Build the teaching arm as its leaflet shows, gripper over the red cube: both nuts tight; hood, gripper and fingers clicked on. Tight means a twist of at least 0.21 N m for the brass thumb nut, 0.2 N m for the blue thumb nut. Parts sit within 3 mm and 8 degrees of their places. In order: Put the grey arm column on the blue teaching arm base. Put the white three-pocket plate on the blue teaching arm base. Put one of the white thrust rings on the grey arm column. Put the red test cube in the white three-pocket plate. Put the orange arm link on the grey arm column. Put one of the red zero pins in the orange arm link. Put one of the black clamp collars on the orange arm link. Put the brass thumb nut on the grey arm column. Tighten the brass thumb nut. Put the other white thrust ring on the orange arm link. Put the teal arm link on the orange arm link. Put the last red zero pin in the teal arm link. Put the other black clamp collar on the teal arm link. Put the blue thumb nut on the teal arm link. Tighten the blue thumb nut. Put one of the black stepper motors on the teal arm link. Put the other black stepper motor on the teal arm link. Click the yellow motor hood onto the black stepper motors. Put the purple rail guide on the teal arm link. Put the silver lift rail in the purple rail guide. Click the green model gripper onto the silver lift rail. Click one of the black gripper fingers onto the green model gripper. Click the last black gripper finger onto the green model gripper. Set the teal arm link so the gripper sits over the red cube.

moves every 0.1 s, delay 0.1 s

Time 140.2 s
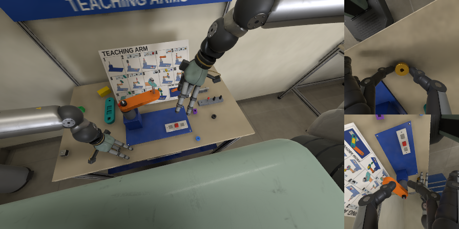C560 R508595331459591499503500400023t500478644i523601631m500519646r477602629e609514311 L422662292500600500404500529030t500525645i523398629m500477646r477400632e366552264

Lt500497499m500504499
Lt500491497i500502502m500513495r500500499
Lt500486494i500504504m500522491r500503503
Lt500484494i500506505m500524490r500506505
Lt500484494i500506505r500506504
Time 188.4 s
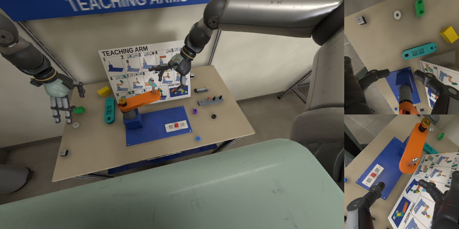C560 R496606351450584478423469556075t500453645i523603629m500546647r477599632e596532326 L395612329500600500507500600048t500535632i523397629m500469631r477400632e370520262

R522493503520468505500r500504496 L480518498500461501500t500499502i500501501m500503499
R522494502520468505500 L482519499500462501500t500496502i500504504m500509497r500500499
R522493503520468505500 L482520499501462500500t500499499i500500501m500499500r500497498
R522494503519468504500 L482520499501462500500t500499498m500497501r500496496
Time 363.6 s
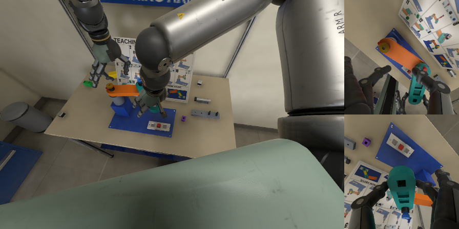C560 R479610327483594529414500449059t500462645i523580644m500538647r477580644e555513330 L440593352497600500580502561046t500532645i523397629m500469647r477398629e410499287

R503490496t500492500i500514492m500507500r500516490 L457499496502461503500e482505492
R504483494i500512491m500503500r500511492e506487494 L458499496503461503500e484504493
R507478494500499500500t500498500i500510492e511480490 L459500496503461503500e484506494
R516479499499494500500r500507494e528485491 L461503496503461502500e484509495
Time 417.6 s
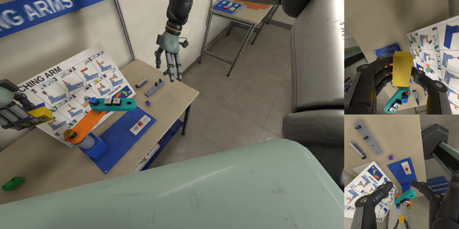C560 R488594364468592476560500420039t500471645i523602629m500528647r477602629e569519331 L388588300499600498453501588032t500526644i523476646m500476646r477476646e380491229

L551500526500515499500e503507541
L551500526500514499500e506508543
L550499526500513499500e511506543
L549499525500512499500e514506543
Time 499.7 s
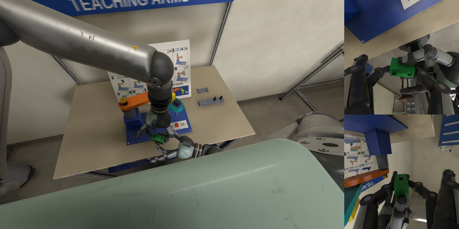C560 R487627292404501529471500404020t500481645i523591639m500518646r477593637e620593293 L486623293489594467595500470046t500533644i523420645m500470646r477420644e428519304

Ri500497502r500494504
Ri500497502r500494504
Rr500493504
Rr500497502
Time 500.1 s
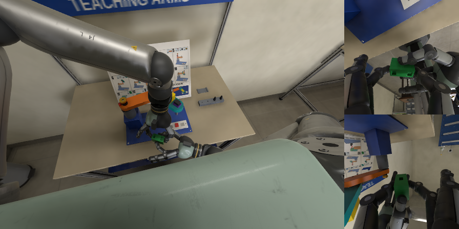C560 R487627292404501529471500404020t500481645i523588641m500518646r477586642e620593293 L486623293489594467595500470046t500533644i523420645m500470646r477420644e428519304

R500500499
Rr500499500
Rr500500499
R500500499
Rr500498501
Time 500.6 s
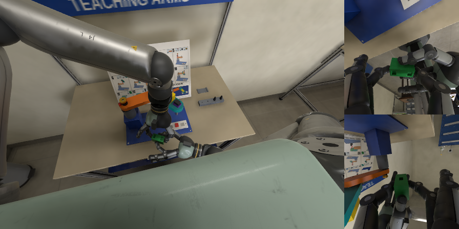C560 R487627292404501529471500404020t500481645i523587641m500518646r477582643e620593293 L486623293489594467595500470046t500533644i523420645m500470646r477420644e428519304

Rr500495502
Lt500489498m500517496
Lt500501500m500501500
Lm500499500
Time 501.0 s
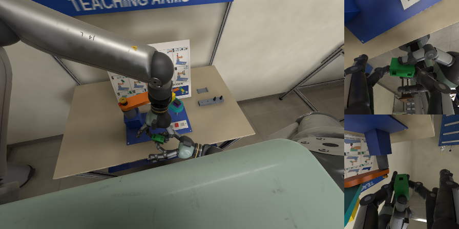C560 R487627292404501529471500404020t500481645i523587641m500518646r477578645e620593293 L486623293489594467595500470046t500534645i523420645m500470646r477420644e428519304

hold
Lt500500499m500499500
hold
Lt500504500i500499499m500495500r500499499
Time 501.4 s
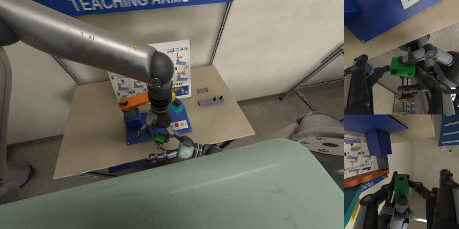C560 R487627292404501529471500404020t500481645i523587641m500518646r477578645e620593293 L486623293489594467595501470051t500536644i523420645m500468647r477420644e428519304

Lt500508500i500488493m500492500r500488493
Lt500509501i500483489r500486492
Lt500505501i500483489r500487491
Lt500501500i500488491r500490492
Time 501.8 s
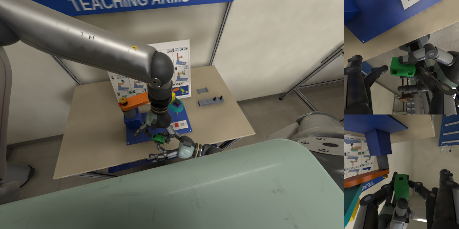C560 R487627292404501529471500404020t500481645i523587641m500518646r477578645e620593293 L486623293489594467595501470064t500543645i523409638m500461647r477408638e428519304

Li500492494r500492493
Li500495496r500490492
Lt500499500
hold
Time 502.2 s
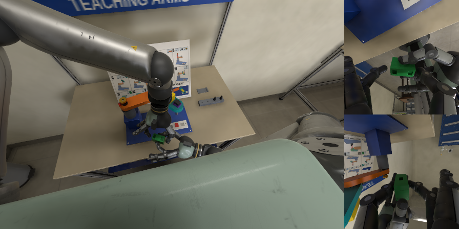C560 R487627292404501529471500404020t500481645i523587641m500518646r477578645e620593293 L486623293489594467595501470065t500542645i523398630m500460647r477402633e428519304

hold
Lr500498498
hold
L500497500
L500494501
L501488503
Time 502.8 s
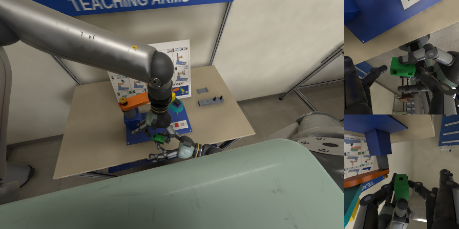C560 R487627292404501529471500404020t500481645i523587641m500518646r477578645e620593293 L486622294489594467595501470064t500542645i523398630m500460647r477399631e428519304

L502481505
R501500499499500500500 L502478507501495502500t500497500m500503500r500498498
R504500500496501501500 L503479507503487504500t500495500m500505500
R507500502491502503500 L504481507505479506500e500489495
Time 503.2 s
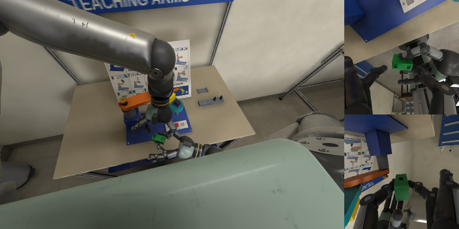C560 R487627292404501529471499404020t500481645i523587641m500518646r477578645e620593293 L487615296489594467596502473064t500542645i523398630m500460647r477399631e429514302

R510501503486502505500 L504481507506475507500t500495500m500505500e501488494
R514502504480502507500 L505481507506472508500t500495500m500505500e503483491
R517502505475503509500 L505482507507469508500t500495500m500505500e503485492
R519502506471504511500 L505482508508466508500t500495500m500505500e500491495
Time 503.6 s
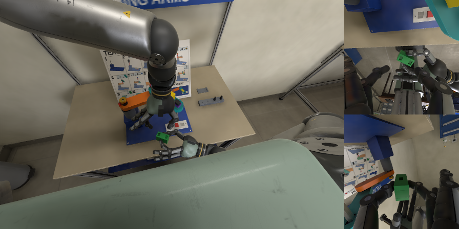C560 R492628294405501532469477408020t500481645i523587641m500518646r477578645e624590290 L489607300490595472599513510053t500537645i523398630m500466647r477400631e429508299

R519503506468505512500 L505482508507464507500t500495500m500505500e502486492
R518503506466505514500 L505482508507464507500t500495500m500505500e503485491
R518502506466505515500 L505483507507464507500t500495500m500505500e502492495
R518502506466505515500 L506484508507463506500t500495500m500505500e502490494
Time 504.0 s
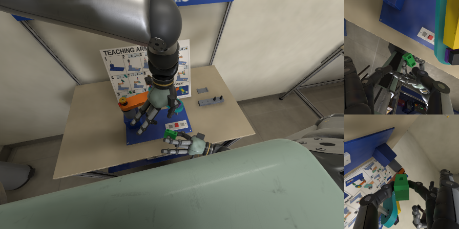C560 R501629298407500538472432432020t500481645i523587641m500518646r477578645e628586287 L491599304492597478578520560042t500531645i523398630m500472647r477400631e429502296

R517502505466505515500 L506484509507463505500t500495500m500505500e504488492
R516503505466505516500 L506485509507462505500t500495500m500505500e504493496
R515502505467504517500 L507487510506463504500t500495500m500505500e505494497
R515502506467505518500 L508489513506463503500t500495500m500505500e508492495
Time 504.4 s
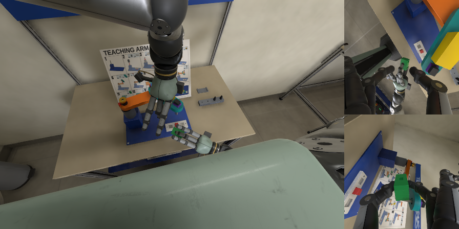C560 R509630301410501544488403478020t500481645i523587641m500518646r477578645e631583283 L494592309494599485531516594031t500526645i523398630m500477647r477400631e430499293

R516503507468505518500 L509492514506462503500t500495500m500505500e509497498
R516503507468505519500 L510496515506462502500t500495500m500505500e508504504
R514503507468504519500 L510501515506464502500t500495500m500505500e509503504
R513505509468504519500 L509505515505467501500t500495500m500505500e511501502
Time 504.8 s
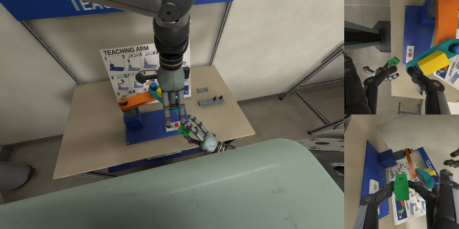C560 R516632305413500550516405527020t500481645i523587641m500518646r477578645e633581281 L499589316496600491474507596020t500521645i523398630m500483647r477400631e433497293

R512506511469505520500 L508506513504471500500t500495500m500505500e509504504
R507506513470505521500 L507506511504476500500t500495500m500505500
R499507515469505521500 L506505510503481500500t500495500m500505500
R491508515470504521500 L505504508502486499500t500495500m500505500
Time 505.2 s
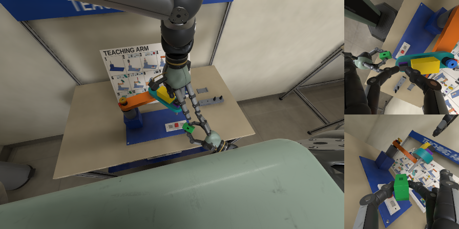C560 R521635310417499556544437565020t500481645i523587641m500518646r477578645e632582280 L503592322498600497435501576009t500515645i523398630m500489647r477400631e438499295

R486507514472504521500 L503503505502490499500t500495500m500505500
R483506513475504519500 L501502502502494500500t500495500m500505500
R482505511479504516500 L500500500501498500500t500495500
R482503512486503511500e487515510 Lt500497500m500501499
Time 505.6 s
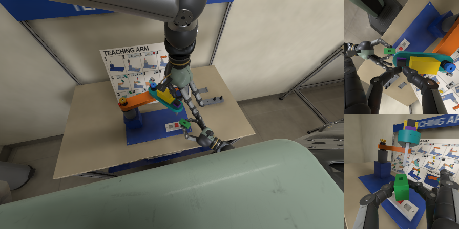C560 R516638317420499560560485579020t500481645i523587641m500518646r477578645e628589282 L505594325498600499423499564000t500510645i523398630m500494647r477400631e439502296

R481502514494501505500 Lt500494498m500510496r500499499
R482501513t500521491m500469485 Lt500496498i500503503m500507497r500501501
R486500509 Li500505504r500503502
R492499505 Li500505504
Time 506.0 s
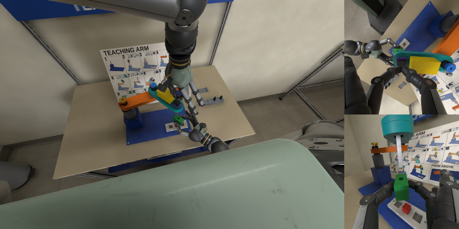C560 R508640323422499562562502578020t500481645i523587641m500518646r477578645e623595286 L505594325499600499423499564000t500508645i523398630m500495647r477401632e439502296

Lr500502502
Li500504503r500505503
Li500505503r500505504
Lt500498499r500504503
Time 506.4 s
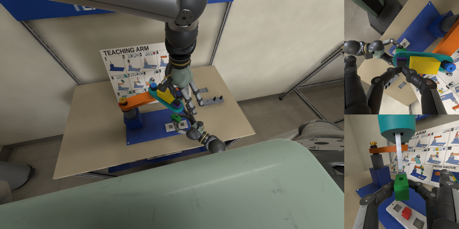C560 R506640324422499562562502578020t500481645i523587641m500518646r477578645e622596287 L505594325499600499423499564000t500509645i523404634m500495647r477404635e439502296

Li500504502r500503502
Lm500505498r500502501
Li500501501
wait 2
R500497499501500496500
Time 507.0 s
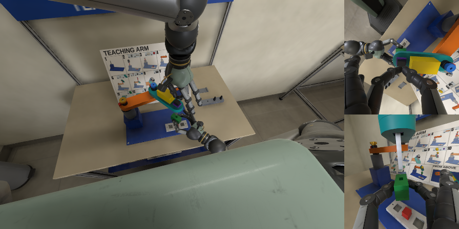C560 R506640324422499562562502578020t500481645i523587641m500518646r477578645e622596287 L505594325499600499423499564000t500509645i523409638m500495647r477409638e439502296

R501495500502500492500 Lt500498498
R502494500503501486500
R503492500504501482500
R503491501505500480500
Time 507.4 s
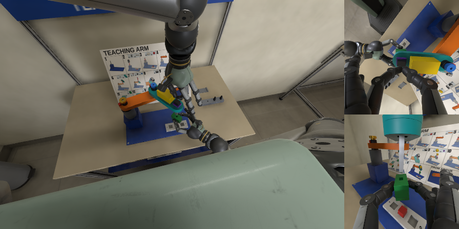C560 R507638325423509563562489577020t500481645i523587641m500518646r477578645e624592287 L505594325499600499423499564000t500510644i523409638m500495647r477409638e439502296

R502492501504499482500 Lm500504498
R501494500503499487500
R501495500502499492500
R500495499501499496500
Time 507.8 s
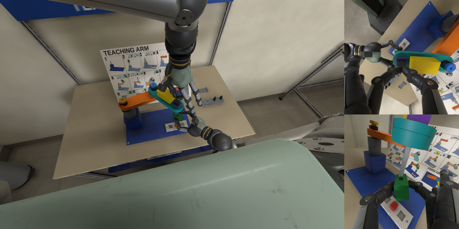C560 R508635325426523563557471577020t500481645i523587641m500518646r477578645e628586287 L505594325499600499423499564000t500510644i523409638m500496647r477409638e439502296

R498495499
R497495499
R497495498
R496497498
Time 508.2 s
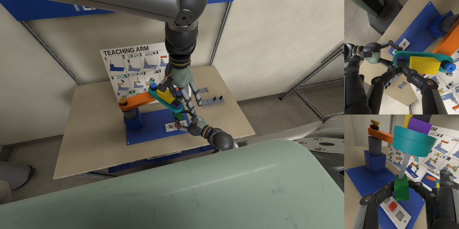C560 R508634325426524563556469577020t500481645i523587641m500518646r477578645e628584287 L505594325499600499423499564000t500510644i523409638m500496647r477409638e439502296

R495499498
R495500498
R495500498500500501500 Lt500498499
R496500498499500506500e496504504
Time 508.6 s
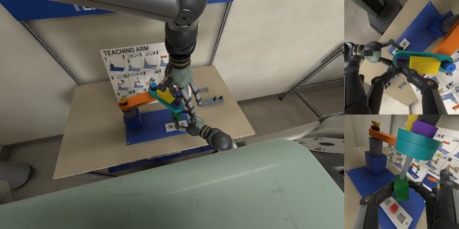C560 R506634325426524563556469577020t500481645i523587641m500518646r477578645e627585288 L505594325499600499423499564000t500510644i523409638m500496647r477409638e439502296

R497500498497500513500 Lm500503498
R498499498496500517500
R498499498496500518500
R497499498496500518500
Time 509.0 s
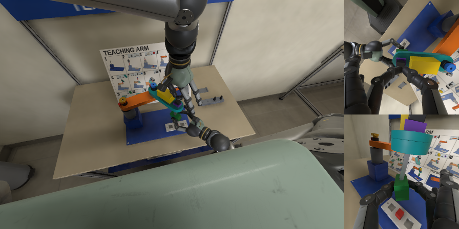C560 R505633325423512562560485578020t500481645i523587641m500518646r477578645e626588288 L505594325499600499423499564000t500510644i523409638m500495646r477409638e439502296

R498499498496500517500
R500498499497500511500
R502498500499500504500
hold
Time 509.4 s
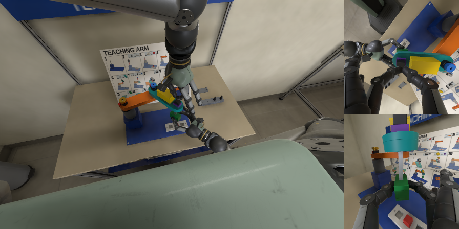C560 R505633325421499562562502579020t500481645i523587641m500518646r477578645e624592287 L505593325499600499423499564000t500510644i523409638m500495646r477409638e439502296

hold
hold
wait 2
L500504498500499500500
L501509498501497500500
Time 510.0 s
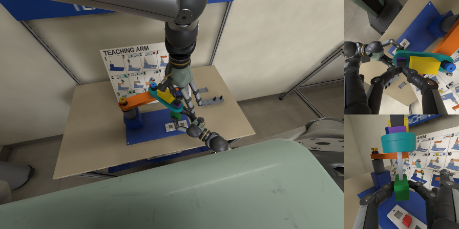C560 R506633325421499562562502579020t500481645i523587641m500518646r477578645e624592287 L505594325499600499423499564000t500510644i523409638m500495646r477409638e439502296

L501511498501497500500
L500509498500498499500
L499508498
L499506499
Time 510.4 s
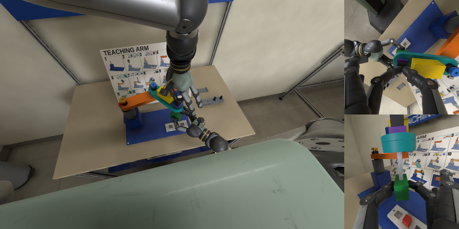C560 R506633325421499562562502579020t500481645i523587641m500518646r477578645e624592287 L506598325499600500421499561000t500510644i523409638m500495646r477409638e439504298

hold
Lt500495498i500499500m500508496r500499500
Lt500488494i500501500m500520489r500501500
Lt500481490i500505503m500529481r500505503
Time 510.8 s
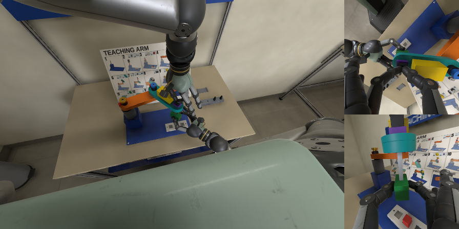C560 R506633325421499562562502579020t500481645i523587641m500518646r477578645e624592287 L506599325499600500421499561000t500509644i523409638m500495646r477409638e439505299

Lt500481490
L499500498i500507504m500528482r500507504
R499498499 Li500507504r500507504
R498498499 Li500507504r500507504
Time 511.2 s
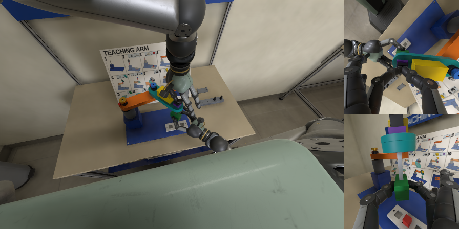C560 R506633325421499562562502579020t500481645i523587641m500518646r477578645e624592287 L505599325499600500421500561000t500508643i523415642m500497645r477415641e439505299

Lt500481491i500506503m500529482r500506503
Lt500487494i500507503m500521488r500507503
Lt500494497i500507503m500512494r500507503
Lt500488494i500504501m500521488r500504501
